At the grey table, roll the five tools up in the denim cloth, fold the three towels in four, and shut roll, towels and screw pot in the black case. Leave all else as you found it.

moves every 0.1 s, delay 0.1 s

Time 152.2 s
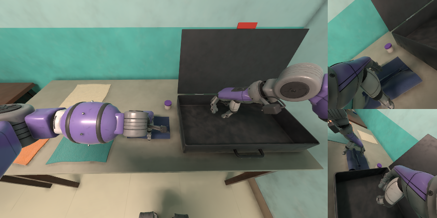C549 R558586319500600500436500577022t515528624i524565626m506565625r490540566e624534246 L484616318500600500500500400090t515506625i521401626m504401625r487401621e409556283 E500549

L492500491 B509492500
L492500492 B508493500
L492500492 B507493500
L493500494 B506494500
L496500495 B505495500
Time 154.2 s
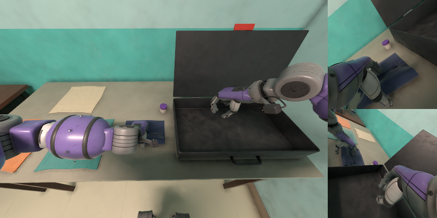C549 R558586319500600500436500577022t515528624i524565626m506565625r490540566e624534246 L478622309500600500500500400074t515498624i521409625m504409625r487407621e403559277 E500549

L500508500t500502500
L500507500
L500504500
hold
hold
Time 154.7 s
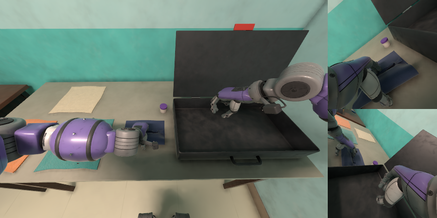C549 R558586319500600500436500577022t515528624i524565626m506565625r490540566e624534246 L478625309500600500500500400075t515498625i521408625m504408625r487408621e404561276 E500549

hold
hold
Lm500501500r500499500
hold
hold
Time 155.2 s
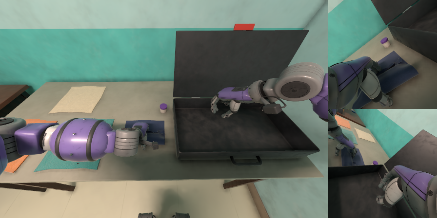C549 R558586319500600500436500577022t515528624i524565626m506565625r490540566e624534246 L478625309500600500500500400075t515498625i521408625m504408625r487408621e404561276 E500549

Lt500498499i500504500m500504500r500504500
Lt500493500i500510500m500509500r500510500
Lt500489500i500513500m500512500r500513500
Lt500488500i500513500m500512500r500512500
Lt500490500i500505500m500506500r500505500
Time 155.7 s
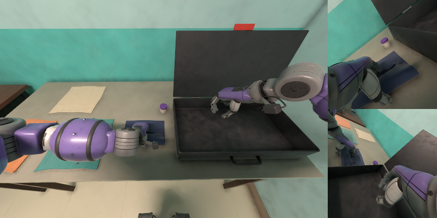C549 R558586319500600500436500577022t515528624i524565626m506565625r490540566e624534246 L478625309500600500500500400061t515492625i521417625m504416625r487417621e404561276 E500549

Lt500497500i500505500m500505500r500505500
Lt500497500m500504500
Lt500497500
Lt500496500
Lt500496500i500503500r500505500
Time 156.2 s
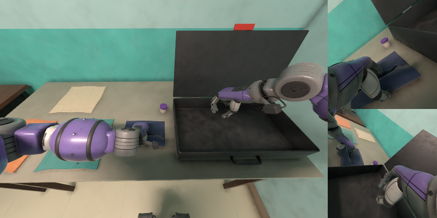C549 R558586319500600500436500577022t515528624i524565626m506565625r490540566e624534246 L478625309500600500500500400045t515485625i521425625m504424625r487425621e404561276 E500549

Lt500491498i500505499m500503499r500506500
Lt501488498i500508499m500505499r500506500
Li500506499
Lt500494500i500504500m500503500
Li500504500r500503500
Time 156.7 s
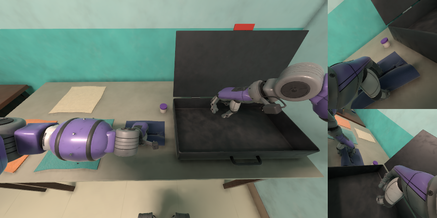C549 R558586319500600500436500577022t515528624i524565626m506565625r490540566e624534246 L478625310500600500500500400037t516480624i521428625m504427625r487430622e404561277 E500549

Lt500496500i500503500
Lm500502500r500503500
Lt500497500r500503500
hold
L499501500496499500500t500494499i500504500m500502500
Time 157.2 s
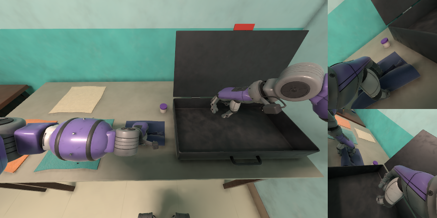C549 R558586319500600500436500577022t515528624i524565626m506565625r490540566e624534246 L478625310500600500500500400038t516481625i521428625m504428625r487432622e404561277 E500549

L499499500492499500500m500502500
L500497501489500500500t500494499e501489507
L500497501488500500500t499496499r500503499
L500497501488500500500m500502500
L500497502488500500500
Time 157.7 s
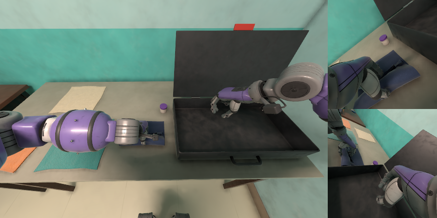C549 R558586319500600500436500577022t515528624i524565626m506565625r490540566e624534246 L478624309500599486500486401034t516479624i521430626m504430625r487434622e404557279 E500549

L500497502488500500500
L501497502489500500500
L500498502489500500500r500501500
L500498502488500500500
L500498502488500500500
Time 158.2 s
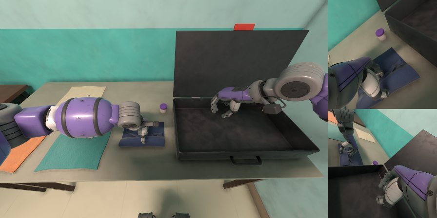C549 R558586319500600500436500577022t515528624i524565626m506565625r490540566e624534246 L478622309500594465501465406031t515477624i521432626m504431625r487436621e406554282 E500549

L500498502489500500500t500500501i500497500m500498500r500498500
L500498502489500499500t500501501i500496500m500497500r500491500e506495506
L500499502489500500500i500497500
L500499502492500500500
hold
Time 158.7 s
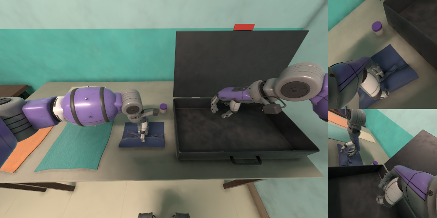C549 R558586319500600500436500577022t515528624i524565626m506565625r490540566e624534246 L478621310500584445500445416034t515478625i521428626m504428625r487429621e410552285 E500549

hold
hold
L500500503t500502500i500498500m500498500r500498500
L500499506t500505500i500495500m500496500r500496500
L500497507m500496500
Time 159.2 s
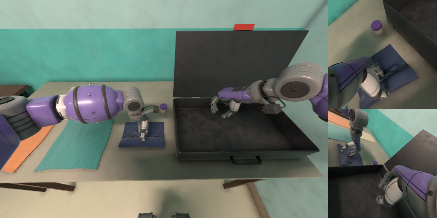C549 R558586319500600500436500577022t515528624i524565626m506565625r490540566e624534246 L478621311500582443500443418037t515479625i521427626m504427625r487426621e410552285 E500549

L500495507
L500491506
L500486505
L500483505
L500485505
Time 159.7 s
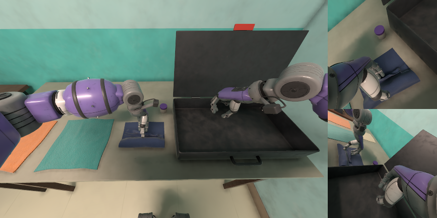C549 R558586319500600500436500577022t515528624i524565626m506565625r490540566e624534246 L478616314500582443500443418044t515483625i521423626m504424625r487423621e411550286 E500549

L499489505504502500500
L498493506509503499500
L495495506513504499500
L492496506514504499500
L490497507514504499500
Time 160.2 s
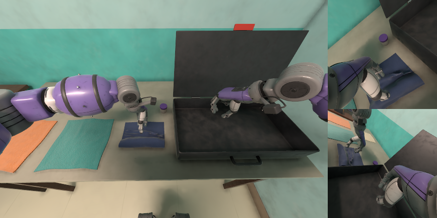C549 R558586319500600500436500577022t515528624i524565626m506565625r490540566e624534246 L476611318499590456496456411044t515483625i521423626m504424625r487423621e408548285 E500549

L487498507513503499500e483495488
L484498507513503498500
L482498508514504498500
L480498508514504499500
L479499509514504499500
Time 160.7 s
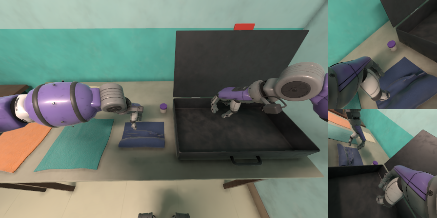C549 R558586319500600500436500577022t515528624i524565626m506565625r490540566e624534246 L468610323499598480488480403044t515483625i521423626m504424625r487423621e398546278 E500549

L477500509513504499500
L477500508512503499500
L485499506508502499500
L495500502
L500500501501500500500
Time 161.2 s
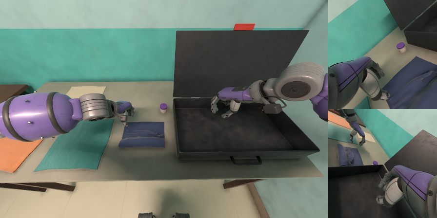C549 R558586319500600500436500577022t515528624i524565626m506565625r490540566e624534246 L458610327500600500482500402044t515483625i521423626m504424625r487423621e389546267 E500549

hold
hold
L515505495498497500500t500495500i500503500m500503500r500503500
L530509491496494500500i500502500m500501500r500505500e520510523
L534511491496493501500t501489498i500506499m500503499
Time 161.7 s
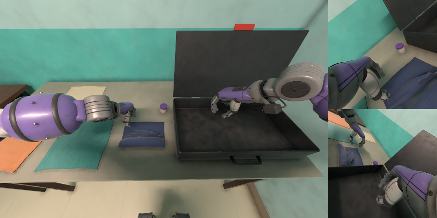C549 R558586319500600500436500577022t515528624i524565626m506565625r490540566e625534246 L463611326500600498486498401041t515481625i521425626m504425625r487425621e391547268 E500549

L530512493497493501500t500499500i500501500m500501500
L522512493496493500500t500493498i500505499m500503499
L516512494496494500500t500503500i500501500m500501500
L509512496497495501500t500498500i500502500
L504513497t500504501i500499501m500501501
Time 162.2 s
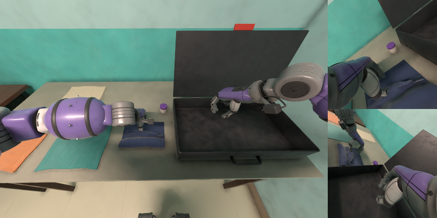C549 R558586319500600500436500577022t515528624i524565626m506565625r490540566e624534246 L475618322500600491498491400031t515475623i521430625m504428625r487428621e402554278 E500549

L501514498499499500500
L500513498m500501500
L500510498
L500508499e501501500
L500507499
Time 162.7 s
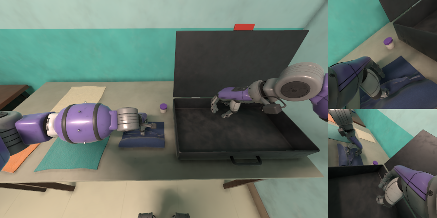C549 R558586319500600500436500577022t515528624i524565626m506565625r490540566e624534246 L476624321500599490500490401033t515477624i521429626m504429625r487428621e405558279 E500549

L500505499
L500504498
L500502499
hold
hold
L500500498498500500500t500506500i500494499m500495500r500495500
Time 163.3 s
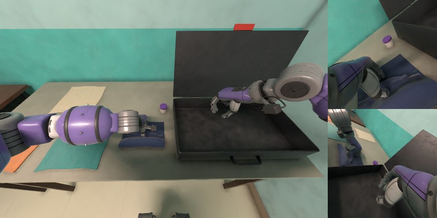C549 R558586319500600500436500577022t515528624i524565626m506565625r490540566e624534246 L476626320500600490500490400033t515477624i521429626m504429625r487428621e405559278 E500549

L500500497497500500500t500511500i500487499m500489500r500489500
L500500497497500500500t500514500i500483499m500487500r500487500
L500499497497500500500t500513500i500484499
L500499497497500500500t500510500i500488499m500493500
L500500497t500507500
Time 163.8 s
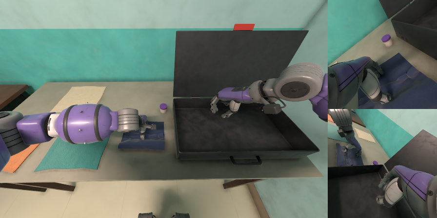C549 R558586319500600500436500577022t515528624i524565626m506565625r490540566e624534246 L476626319500599485500485401062t515491624i521411624m504416625r487415621e405558279 E500549

L500500496498500500500i500498500
L500500496i500505501m500500501
Lt500496500i500507501m500501500r500504500
Lt500487500i500510501m500503500
Lt501480499i500511501m500505500
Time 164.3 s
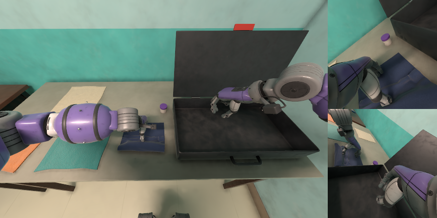C549 R558586319500600500436500577022t515528624i524565626m506565625r490540566e624534246 L476625317500599483500483401065t515493624i521413625m504414625r487416621e405558279 E500549

Lt501482498i500510500m500506499r500503500
Lt500508500i500497500m500498500r500496500
hold
hold
hold
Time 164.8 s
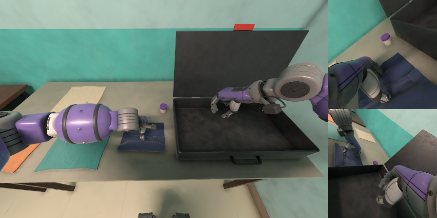C549 R558586319500600500436500577022t515528624i524565626m506565625r490540566e624534246 L476625317500599483500483401058t515489624i521416625m504415625r487415621e405558279 E500549

Li500498500
hold
L499500499
L499500499498500500500t500506500i500492500m500494500r500494500
L500499499496500500500t500512500i500486500m500489500r500488500
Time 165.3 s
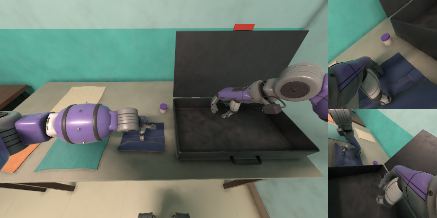C549 R558586319500600500436500577022t515528624i524565626m506565625r490540566e624534246 L476625317500599483500483401062t515491624i521414625m504414625r487414621e404558279 E500549

L500499499496500500500t500515499i500485499m500489500
L500499498497500500500t500510500i501488499m500492500
L500500498497500500500t500503500m500495500
L500500498497500500500m500496500
L500499497497500500500t500497500i500501500m500500501r501502500
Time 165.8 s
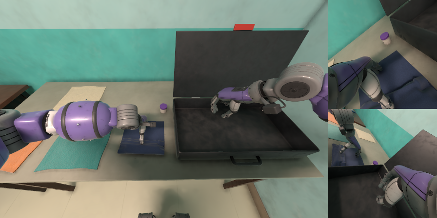C549 R558586319500600500436500577022t515528624i524565626m506565625r490540566e624534246 L476624316500597477500477403090t515505624i521398625m504403625r487403621e405557279 E500549

L500499496497500500500t500493501i499506501m500503500r501505500
L500500498497500500500t500489502i499509502m500506501
L500500499t500501500i500503500m499500500r500497500
Lt500505499m500498500
hold
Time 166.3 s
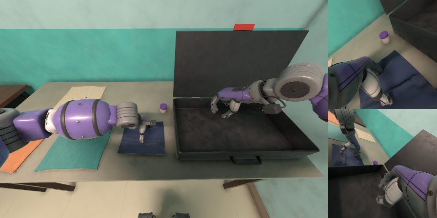C549 R558586319500600500436500577022t515528624i524565626m506565625r490540566e624534246 L476624315500596474500474404080t515499625i521404626m504405626r488404622e405556279 E500549

Lr500499500
Lm500498500
hold
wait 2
L500494500t500496500i500505500m500504500r500504500
L500488499t500495501i500504501m500502500r500507500
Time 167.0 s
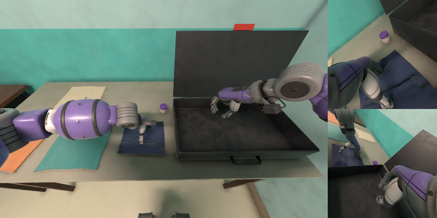C549 R558586319500600500436500577022t515528624i524565626m506565625r490540566e624534246 L476623315500596473500473404086t515504624i521403625m504403625r488402621e405556279 E500549

L500487498t500486501i500508501m500505500
L500490496501500500500t500499500i500502500m500502500r500502500e498493501
L500492491506500500500t500498500i500501500r500503500
L500494485511500501500t500491500i500505500m500505500r500499500
L501496477513500501500t500502499i500499499m500501500
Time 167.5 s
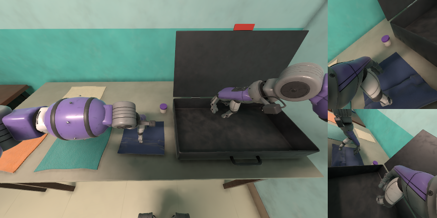C549 R558586319500600500436500577022t515528624i524565626m506565625r490540566e624534246 L476618312500598480500480402073t515496625i521409626m504407625r488409621e403554279 E500549

L502496474514500500500i500498499
L501498476513500500500m500498500
L501499480512500500500
L501504487508500500500
L501508492e501506499
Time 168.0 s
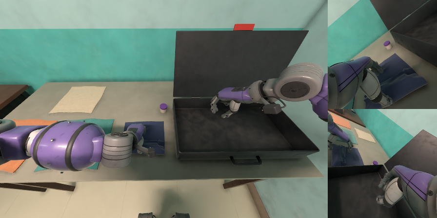C549 R558586319500600500436500577022t515528624i524565626m506565625r490540566e624534246 L476616301500600504500504400075t515498624i521408625m504408625r488408621e401560274 E500549

L500512496500500500500e501504500
L500514497e501505498
L500513498
L501510499
L500509500
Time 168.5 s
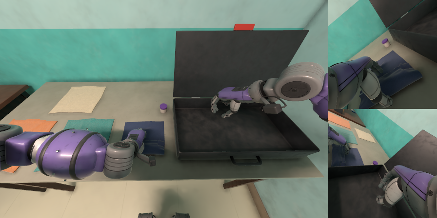C549 R558586319500600500436500577022t515528624i524565626m506565625r490540566e624534246 L477623299500600505500505400075t515498624i521408625m504408625r488408621e402563273 E500549

L500507500
L499506500
L500505500
L500503500
hold
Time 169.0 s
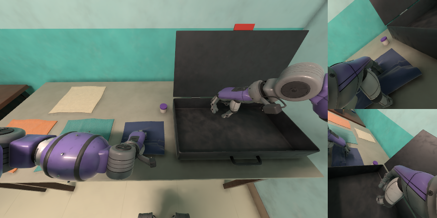C549 R558586319500600500436500577022t515528624i524565626m506565625r490540566e624534246 L477626299500600504500504400075t515498624i521408625m504408625r488408621e402564272 E500549

hold
L500500499501500500500t500496500i500505500m500503500r500503500
L500500498t500490500i500510500m500508500r500509500
L500500497501500500500t500486500i500514500m500512500r500512500
L500500497t500487500i500512500m500512500r500512500
L500500497t500496500i500506500m500506500r500505500
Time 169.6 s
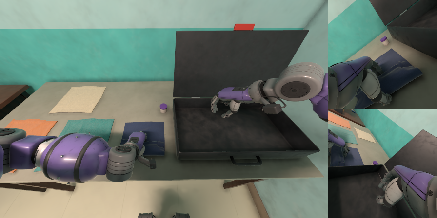C549 R558586319500600500436500577022t515528624i524565626m506565625r490540566e624534246 L477626298500600506500506400059t515490624i521417625m504415625r488416621e402565272 E500549

Lt500501500i500500501m500505500r500505500
L500501498m500505500
L500501498m500505500
L500501497t500496500i500502499m500501499r500502500
L500501497t500491500i500505499m500502499
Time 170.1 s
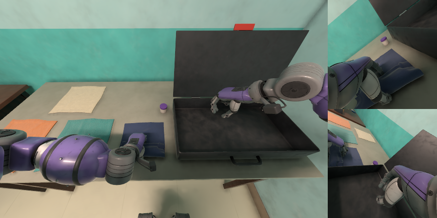C549 R558586319500600500436500577022t515528624i524565626m506565625r490540566e624534246 L477626297500600506500506400057t515491624i521419626m504421626r488424622e402565271 E500549

Lt501486499i500507499m500503499
hold
Lt500487499m500504499r500502500
Lt500493500m500504500r500503500
Li500505500
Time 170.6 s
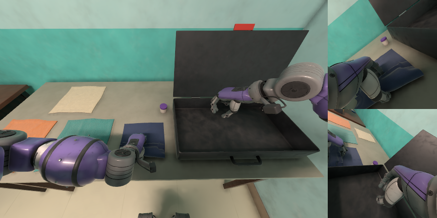C549 R558586319500600500436500577022t515528624i524565626m506565625r490540566e624534246 L477626296500600506500506400051t516486624i521421625m504421625r488425622e402566271 E500549

hold
Li500505500
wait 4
L500501500
L500501501t500495500i500502500m500501500r500498500
Lt500501500i500496500m500496500r500491500
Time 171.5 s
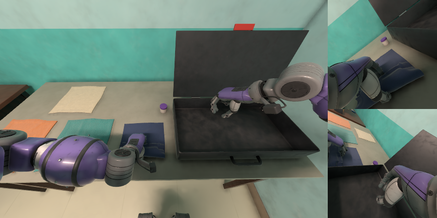C549 R558586319500600500436500577022t515528624i524565626m506565625r490540566e624534246 L477626297500600506500506400051t515488625i521422626m504422625r488427622e402566271 E500549

L500501501t500504500i500493500m500492500r500487500
Lt500505500i500493500m500492500r500489500
Lm500495500
Lm500499500
hold
L500498500
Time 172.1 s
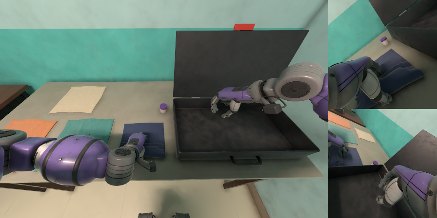C549 R558586319500600500436500577022t515528624i524565626m506565625r490540566e624534246 L477626297500600506500506400064t515493625i521414626m504413625r488413622e402566271 E500549

L500492500
L500485501
L500482501e498490505
L499484501e499491505
L500487501e499494503
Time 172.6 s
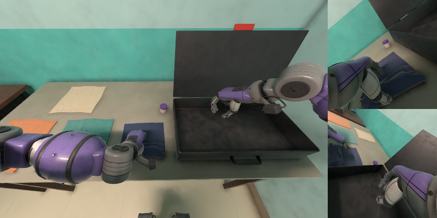C549 R558586319500600500436500577022t515528624i524565626m506565625r490540566e624534246 L477620297500600506500506400064t515493625i521414626m504414625r488413622e401563272 E500549

L500490501e499495502
L498493504499502500500
L495496507499504500500
L490496513499504500500
L485496518499504500500
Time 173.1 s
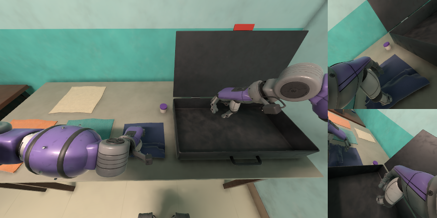C549 R558586319500600500436500577022t515528624i524565626m506565625r490540566e624534246 L475616299500600505496505400064t515493625i521414626m504414625r488413622e399559273 E500549

L481496523499505500500
L478497526499505500500
L475498530499505500500
L473498532499504500500
L469498536498504500500e488481490
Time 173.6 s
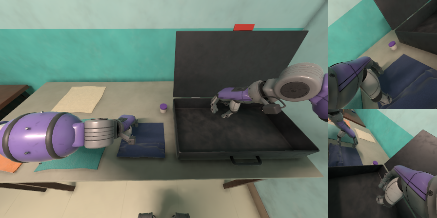C549 R558586319500600500436500577022t515528624i524565626m506565625r490540566e624534246 L463614314500600502487502401064t515493625i521414626m504414625r488413622e390550266 E500549

L470499535499504500500e491483493
L481499523
L494500507500501500500
hold
hold
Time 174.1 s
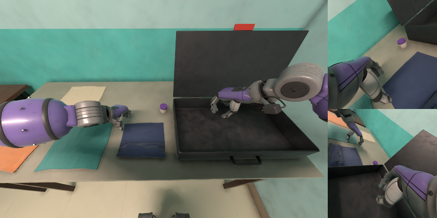C549 R558586319500600500436500577022t515528624i524565626m506565625r490540566e624534246 L454614325500600501483501402064t515493625i521414626m504414625r488413622e387544263 E500549

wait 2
Rt500499501i500502501m500501500
Rt500491502i500512502m500507501r500499505
Rt500477502i499526502m499520502r499502526
Rt500468499i498531499m498530501r497529551
Rt500470497i498527496m498531499r497557549
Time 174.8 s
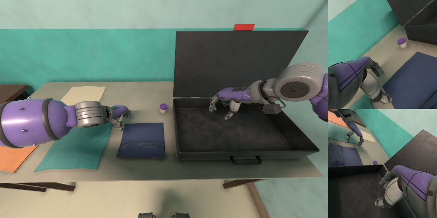C549 R558586319500600500436500577053t515513626i523585628m506579627r490539583e624534246 L454614325500600501483501402064t515493625i521414626m504414625r488413622e387544263 E500549

Rt500480497m498521498r499558527
Ri499507498m499511498r500540504
Rr500518498
hold
hold
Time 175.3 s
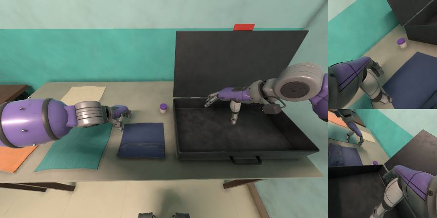C549 R558586319500600500436500577096t515488623i521606624m504606625r487605622e624534246 L454614325500600501483501402064t515493625i521414626m504414625r488413622e387544263 E500549

L502500501 B499501500
L503500502 B498503500
L504500503 B497504500
L504500504 B496505500
L506500505 B495506500
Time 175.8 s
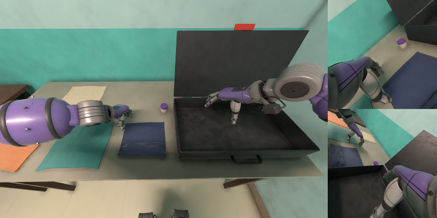C549 R558586319500600500436500577096t515488623i521606624m504606625r487606622e625534246 L455614326500600501483501402064t515493625i521414626m504414625r488413622e388544264 E500549

L508500505 B495508500
L509500506 B494509500
L509500507 B493510500
L510500508 B492510500
L511499508 B492511500
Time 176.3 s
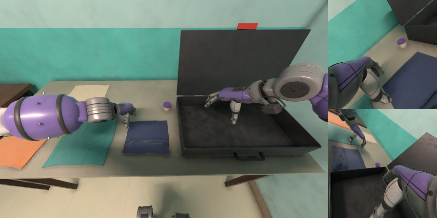C549 R558586319500600500436500577096t515488623i521606624m504606625r487606622e625534247 L460614329500600501483501402064t515493625i521414626m504414625r488413622e391545269 E500549

L513500509 B491512500
L513500509 B491513500
L512500509 B490513500
L513500509 B490513500
L513500509 B490513500
